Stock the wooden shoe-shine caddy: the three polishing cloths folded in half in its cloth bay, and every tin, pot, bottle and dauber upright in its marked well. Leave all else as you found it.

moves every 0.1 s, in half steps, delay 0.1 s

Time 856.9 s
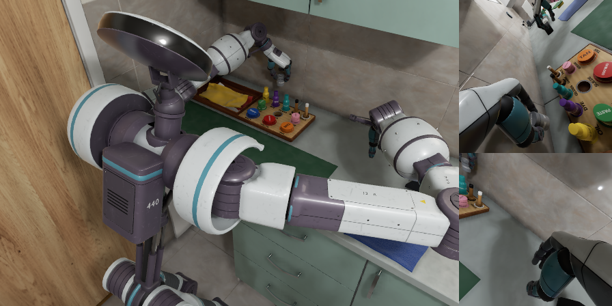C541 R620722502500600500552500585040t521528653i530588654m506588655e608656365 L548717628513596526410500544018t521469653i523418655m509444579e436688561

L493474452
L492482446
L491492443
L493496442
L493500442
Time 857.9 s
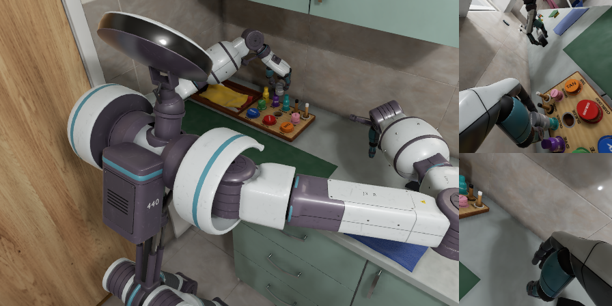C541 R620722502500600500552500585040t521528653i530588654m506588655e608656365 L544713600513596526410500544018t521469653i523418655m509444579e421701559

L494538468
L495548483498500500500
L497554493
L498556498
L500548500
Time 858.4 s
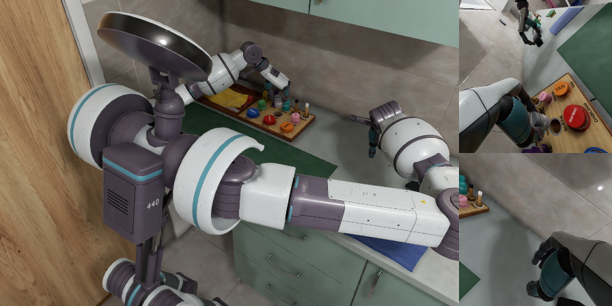C541 R620722502500600500552500585040t521528653i530588654m506588655e608656365 L543725593513596526410501544018t521469653i523418655m509444579e416708555

L500542498
L500528500e493506497
L500520500
L500510500
L500508498
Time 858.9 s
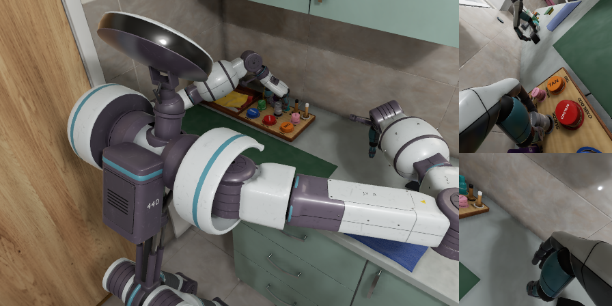C541 R620722502500600500552500585040t521528653i530588654m506588655e608656365 L543734593513596526410501544018t521469653i523418655m509444579e414712553

hold
hold
L500500500
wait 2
L500500502498500500500
L501502504496500501500
L501504504
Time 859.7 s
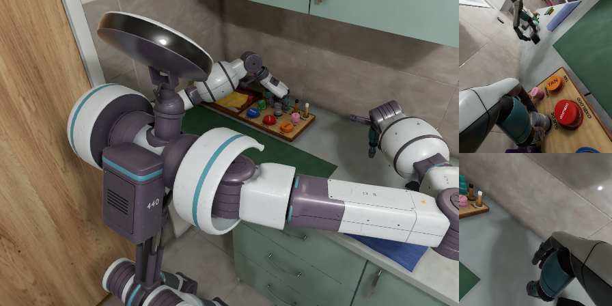C541 R620722502500600500552500585040t521528653i530588654m506588655e608656365 L543735594513596524410501544018t521469653i523418655m509444579e415712553

L500506502
L500508500
L500508500
L500508500
L500508500
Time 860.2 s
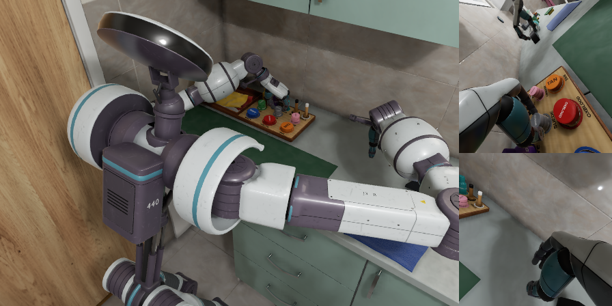C541 R620722502500600500552500585040t521528653i530588654m506588655e608656365 L543736594513596524410501544017t521469653i523418655m509444579e415712553

L500506500
L500506500
L500504500
hold
L500500500
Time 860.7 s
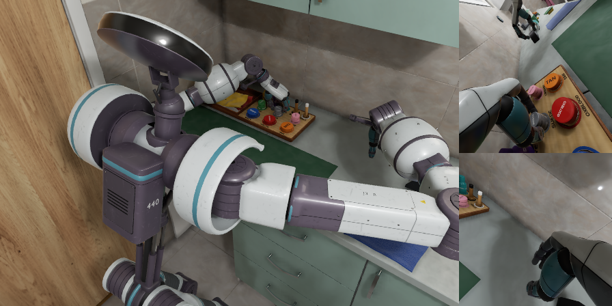C541 R620722502500600500552500585040t521528653i530588654m506588655e608656365 L543738594513596524410501544017t521469653i523418655m509444579e415713553

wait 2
Lt500496499i500505499
Lt501500500i500501500
Lt500501500i500499500
Li500499500
Lt500501500i500499500
Li500499500
Lt500504500i500496500
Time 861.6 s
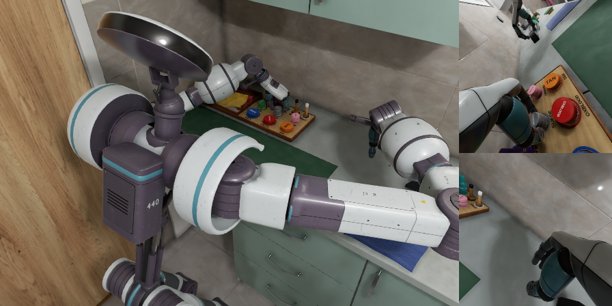C541 R620722502500600500552500585040t521528653i530588654m506588655e608656365 L543738594513596524410501544021t522471653i523416655m509444579e415713553

hold
hold
Lt499500500i499498500m500501505
Lt500501500i499497499m500502509
Lt500502500i499496499m500502509
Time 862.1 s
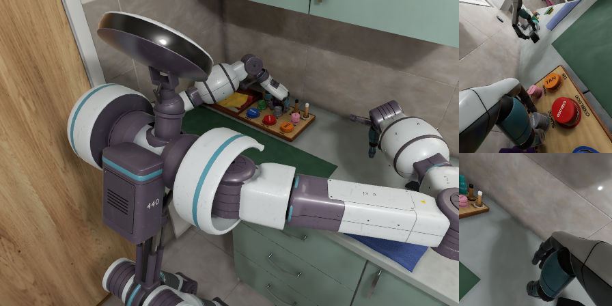C541 R620722502500600500552500585040t521528653i530588654m506588655e608656365 L543738594513596524410501544025t521474653i522412655m509445582e415713553

Lt500501500m500500508
Lt500501500i500498500m500499505
Lm500499504
hold
hold
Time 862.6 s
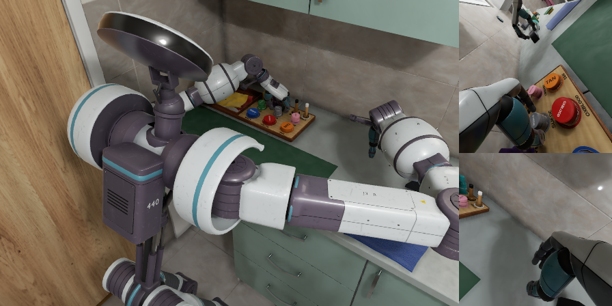C541 R620722502500600500552500585040t521528653i530588654m506588655e608656365 L543738594513596524410501544028t521476653i522408654m509446592e415713553

L500486500
L498468500t500502500i499498500
L496452497
L496444491498498500500t500502500
L494438478496490501500t500503500i500497500
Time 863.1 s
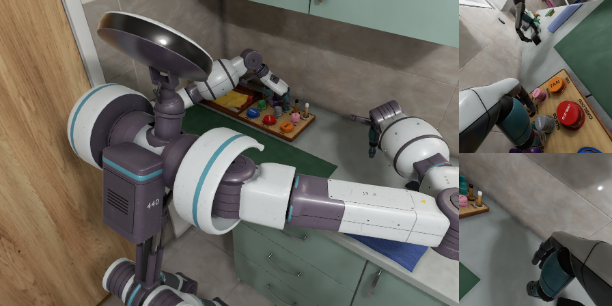C541 R620722502500600500552500585040t521528653i530588654m506588655e608656365 L542729593513596523410501543031t521477653i521406654m509446593e415710554

L493438464494482501500t500502500i500498500
L493454454492478500500t500504500i500496500
L492470448492476500500t500502500i500499500
L493480440492474500500t501504500i500496500
L494484436491474502500t501501500i500499500
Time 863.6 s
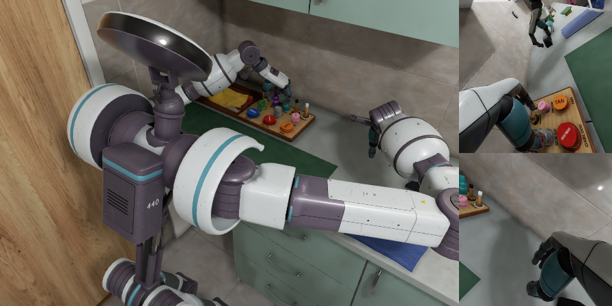C541 R620723502500600500552500585040t521528653i530588654m506588655e608656365 L540717580508598519403503524036t521481653i521403654m509446593e412710554

L492488433489474502500t500504500i500496500
L493492431490472500500t500501500i500499500
L488494433490472500500t500505500i500496500
L486496434490474500500t500501500i500499500
L484500434491474502500t500504500i500496500
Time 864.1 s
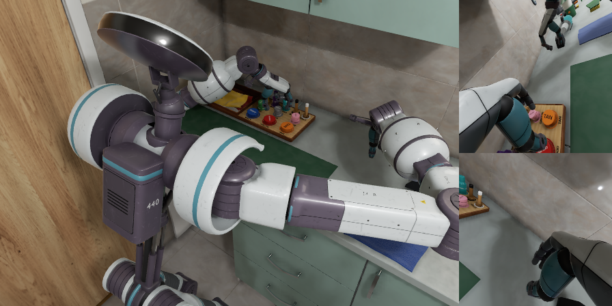C541 R620722502500600500552500585040t521528653i530588654m506588655e608656365 L537715561504599511400504498043t522485653i521399654m509446593e410716551

L482500433491474502500t500501500i500499500
L480500433491474502500t500504500i500496500
L478500433492474500500t500501500i500499500
L478500437492476500500t500504500i500496500
L480500443491480502500t500501500i500499500
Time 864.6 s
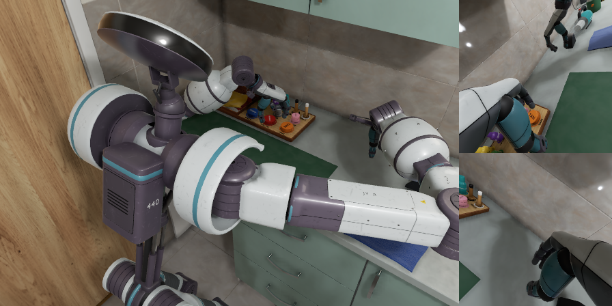C541 R620722502500600500552500585040t521528653i530588654m506588655e608656365 L532715545501600505403502475047t522488653i521396654m509446593e409721547

L484500456493484503500t500504500i500496500
L488502469496488501500
L493500484498494502500
L497500493
hold
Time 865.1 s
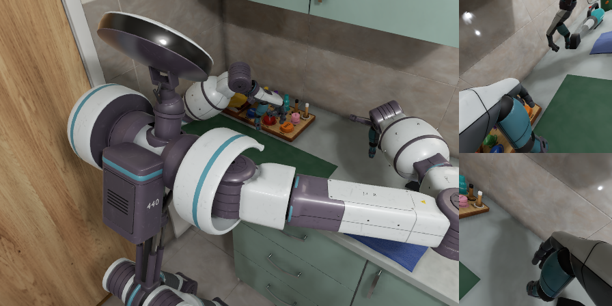C541 R620722502500600500552500585040t521528653i530588654m506588655e608656365 L528715536500600500406500465053t522492653i521392654m509446593e410724544

hold
hold
hold
hold
hold
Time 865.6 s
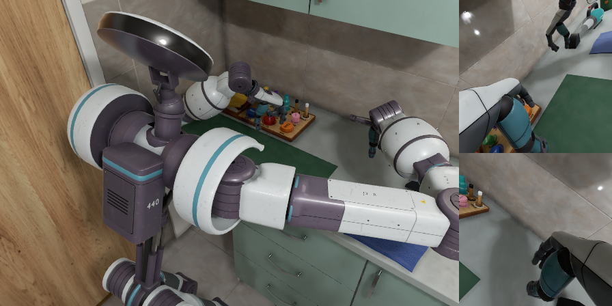C541 R620722502500600500552500585040t521528653i530588654m506588655e608656365 L528715536500600500406500465053t522492653i521392654m509446593e410724544

hold
hold
hold
hold
hold
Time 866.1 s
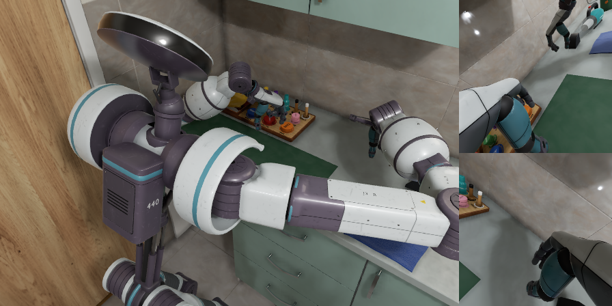C541 R620722502500600500552500585040t521528653i530588654m506588655e608656365 L528715536500600500406500465053t522492653i521392654m509446593e410724544

done
